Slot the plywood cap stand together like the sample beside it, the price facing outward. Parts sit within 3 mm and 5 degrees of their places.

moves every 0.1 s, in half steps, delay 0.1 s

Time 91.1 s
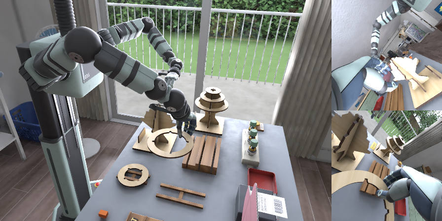C530 R520622439499600497562503578019t515521604i517554606m504552606r489548602e447533409 L506625513489577438516563576033t513483605i518438605m503438605r490437602e474565602

R479450586500520500500
R478466592502520500500
R475480599502520500500
R473492599500520500500e510482551
R474498601500518500500
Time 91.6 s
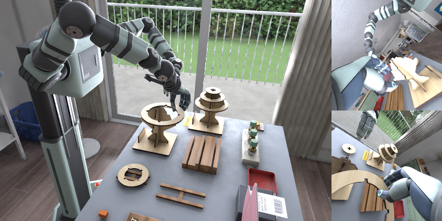C530 R515612463498600498576503565019t515521604i517554606m504552606r489548602e446524421 L506625513489577438516563576033t513483605i518438605m503438605r490437602e474565601

R475502599500518498500
R478514584500516498500
R481528565502512500500
R489542535
R495548507
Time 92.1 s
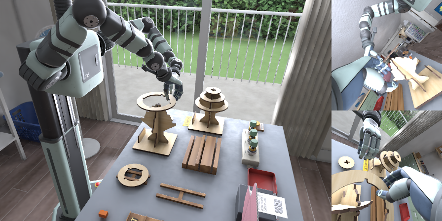C530 R510616486498600498584503554019t515521604i517554606m504552606r489547602e451524435 L506625514489577438516563576033t513483605i518438605m503438605r490437602e474565601

R499548496 L497498496
R497542496
R496524499
hold
hold
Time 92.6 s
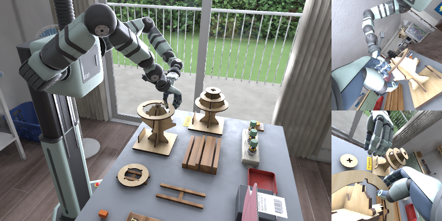C530 R510626486498600499584503554019t514521604i517554606m504552606r489548602e455529435 L506625513489577438516563576033t513483605i518438605m503438605r490437602e474565602

hold
hold
hold
R500498498
R499498496
